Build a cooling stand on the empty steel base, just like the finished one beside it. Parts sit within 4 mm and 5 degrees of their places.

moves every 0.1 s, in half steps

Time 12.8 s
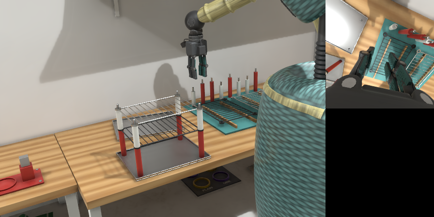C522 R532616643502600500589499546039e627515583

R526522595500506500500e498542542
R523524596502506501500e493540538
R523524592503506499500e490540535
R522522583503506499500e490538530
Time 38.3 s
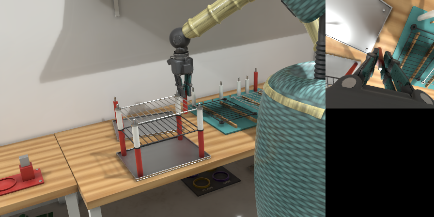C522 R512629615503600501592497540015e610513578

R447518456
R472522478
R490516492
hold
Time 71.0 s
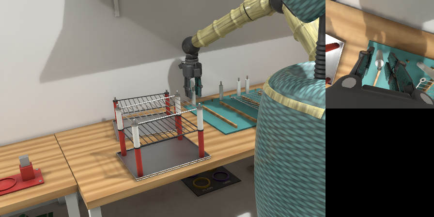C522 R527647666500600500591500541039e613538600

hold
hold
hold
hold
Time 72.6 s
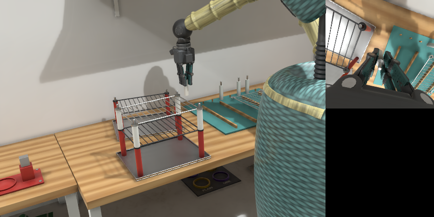C522 R515622638500600500591500541016e614519584

R417462448e444490474
R414470447e439494475
R413478444e436496476
R411482444e434500477
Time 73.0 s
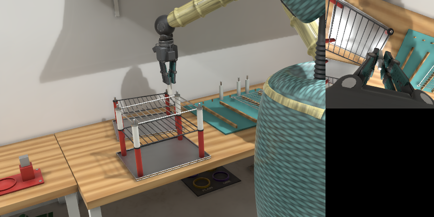C522 R496616627500600500591500540015e600517579

R411488444e434504477
R411492444e433508474
R411492444e431512473
R409490443e432514472
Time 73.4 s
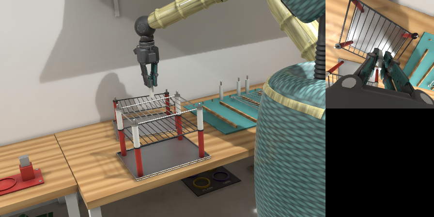C522 R477614614501600500591500540015e585518573

R411490444e432514472
R411490444e431518469
R413490444e431520467
R415492445e433524468
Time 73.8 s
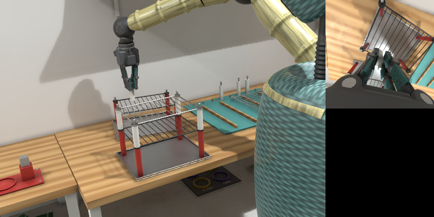C522 R457611602500600500591500540015e569522566

R421492450e439524470
R440494462e454520476
R461496473e469514485
R482498486
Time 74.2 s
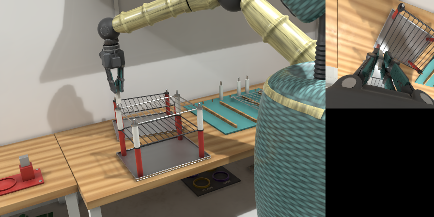C522 R445611595500600500591500540015e559527561

hold
hold
hold
R501512492
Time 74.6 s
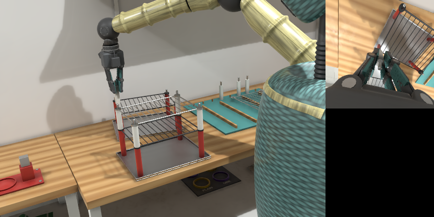C522 R445611594500600500591500540015e558527561

R504524484
R504526486
R503522493
R502524496
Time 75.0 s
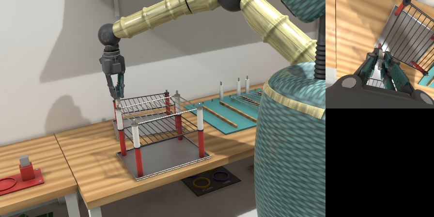C522 R446616592500600500591500540015e558527560

R500524500
R500522500
R500518500
R500510500
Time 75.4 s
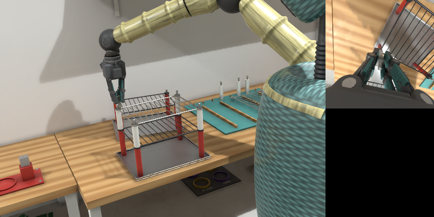C522 R446621592500600500591500540015e557528561

hold
hold
R500504500500500500523
hold
hold
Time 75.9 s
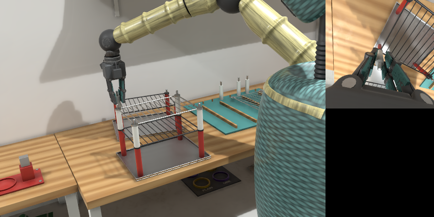C522 R446621592500600500591500540032e557529561

hold
R501498498
hold
hold
hold
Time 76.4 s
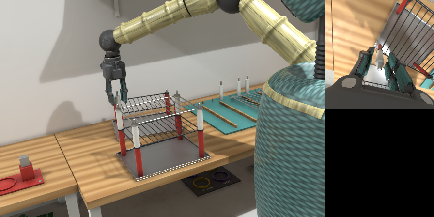C522 R446621592500600500591500540039e557528561

R500478500
R502454501
R510428506e519480497
R522418516e530474501
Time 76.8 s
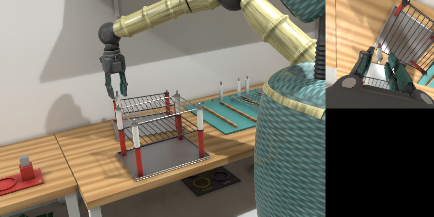C522 R447612593500600500591500540039e559526560

R549446538e546472515
R574484557e561474530
R585508566e568480539
R587516566e566486538
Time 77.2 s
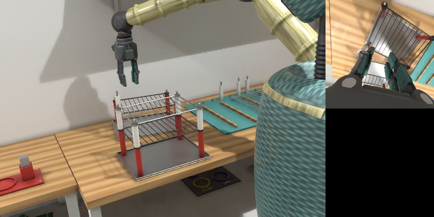C522 R461606603500600500591500540039e572520565

R583518565e565490536
R585520566e563492535
R585520566e563494535
R585522566e563496535
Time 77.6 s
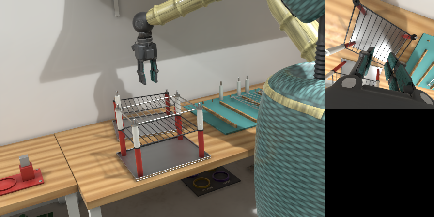C522 R480611618500600500591500540039e586518573

R584520563e562500532
R584520563e561502530
R585520566e561504530
R587520566e559506529
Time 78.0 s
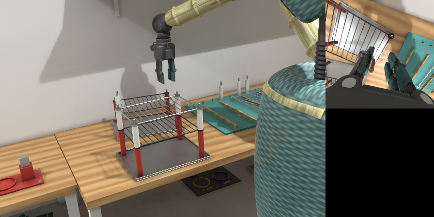C522 R498615632500600500591500540039e600518580

R583520565e559508529
R583520565e558510528
R584520563e556512526
R586520564e557514524
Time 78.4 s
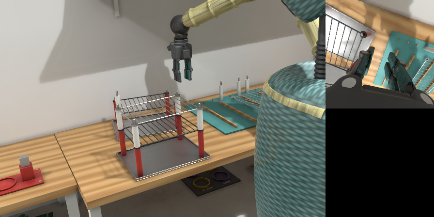C522 R517620646500600500591500541039e614521587

R583520565e555516525
R585520566e555518525
R585522566e554520522
R583520565e552522521
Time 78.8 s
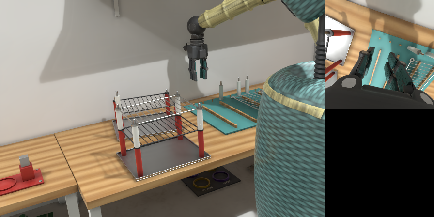C522 R536625661500600500591500541039e626525592

R584520563e550524521
R584520563e548524520
R581520562e544524518
R573518559e539524516
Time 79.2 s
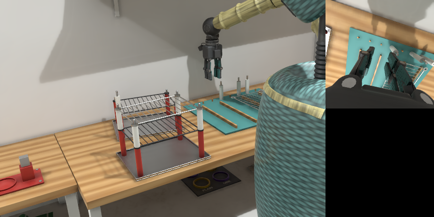C522 R555629675500600500591501541039e637531597

R558514543e530520512
R538508529
R519502512
R506500502
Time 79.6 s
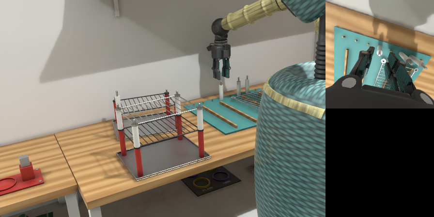C522 R564632682500600499591500540039e642534599

hold
hold
R497518501
R496540500
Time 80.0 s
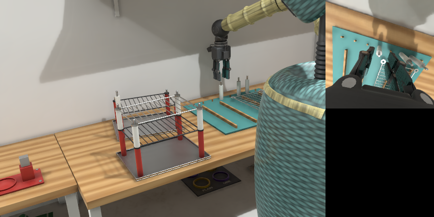C522 R564634682500600500591500540039e641534599

R496556500
R496558498
R498550499e496520514
R498534499e500516511
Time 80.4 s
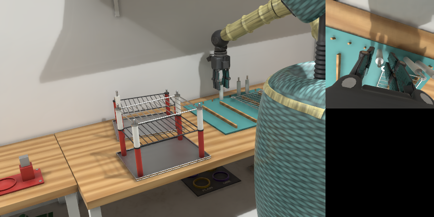C522 R563646682500600500591500541039e639539602

R498516499e500508504
R499504497e502502501
hold
R501498498500500500461
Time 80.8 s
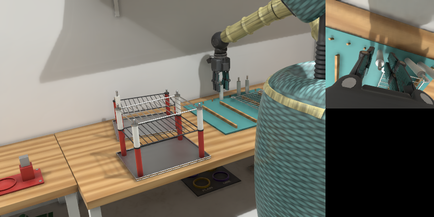C522 R563647682500600500591500541039e639540603

hold
hold
hold
hold
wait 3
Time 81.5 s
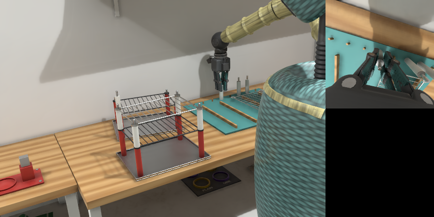C522 R563648682500600500591500541016e639540603

R498480499
R499462497
R505448489
R507446477
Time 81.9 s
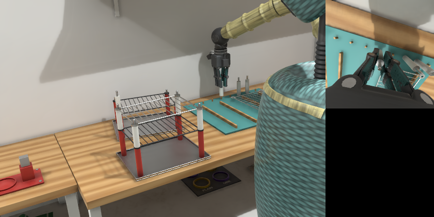C522 R564641681500600500591500541016e640536601

R514452452e536462470
R513464427e543456464
R488462424500502500500e517456464
R455454436500504500500e484462470
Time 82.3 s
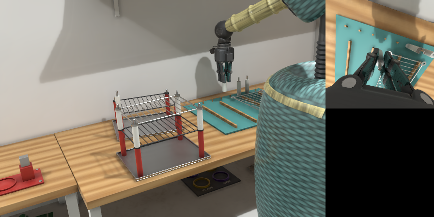C522 R565632669499600501592500540016e647527593

R428452455498504499500e458472481
R415452471498504499500e442480489
R415452480500504500500e437486491
R417454481500504500500e439488490
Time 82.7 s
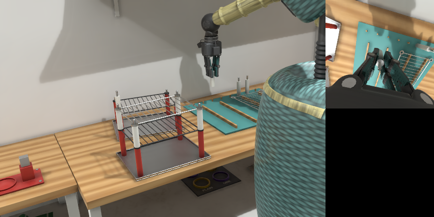C522 R548621661500600500593500537015e636522590

R417454481e439490490
R423458481500502500500e444492490
R443470487
R463480491499502502500
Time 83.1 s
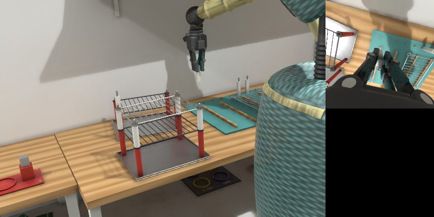C522 R532613658501600500594499535015e624520588

R483490495
hold
hold
R500498500
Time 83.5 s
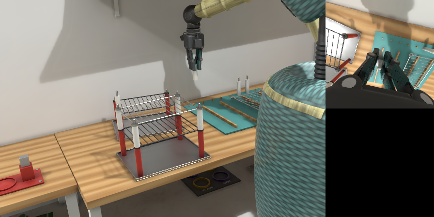C522 R530611657500600500594500535015e622520587

B500500501
B500500511
B500500528
R494500498 B500500541
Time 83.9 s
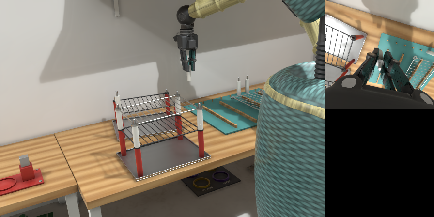C522 R519611653499600499592501540015e617520588

R493500497 B500500543
B500500534
B500500516
R506500502
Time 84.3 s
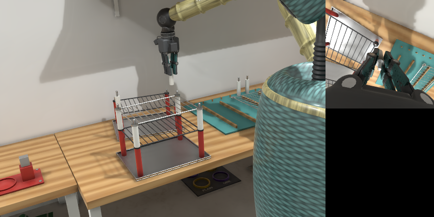C522 R502611646500600500588500547015e602520589

hold
hold
hold
hold
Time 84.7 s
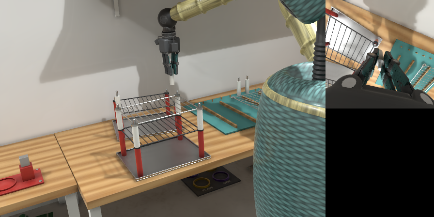C522 R502611646500600500588500547015e603520589

hold
hold
hold
R480498496
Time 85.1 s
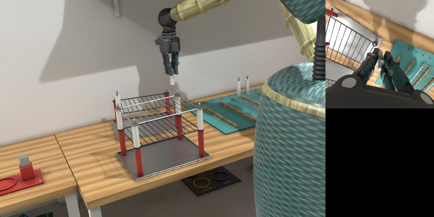C522 R502611646500600500588500547015e603520589

R456498492
R427500489
R407498485500502500500
R397498481500504500500e413528490
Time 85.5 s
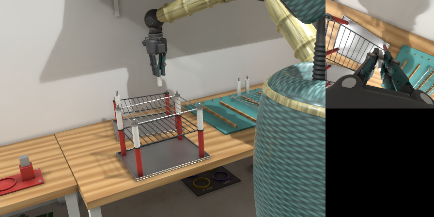C522 R485611644500600499589500546015e590523588

R395498482e411534489
R395498482502502501500e408540486
R392498483
R392498483
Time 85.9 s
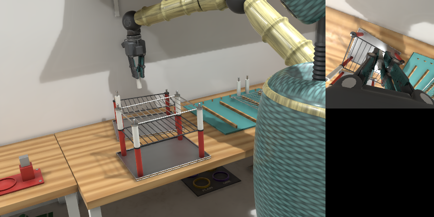C522 R462611640501600500590499544015e569532585

R394498484501502503500
R397498483
R405498484502502501500
R426498486
